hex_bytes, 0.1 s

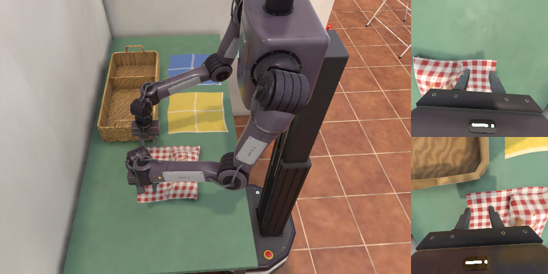R -246 1080 876, 1 100 0, 100 -1 2, 41. L -224 1081 643, 1 100 0, -100 1 -2, 44. Base. Camera 1149, 0 76 64, 100 0 0

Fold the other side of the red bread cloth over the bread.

80378B82280B80680E9F980C86B8237FB7FE80998C800800800
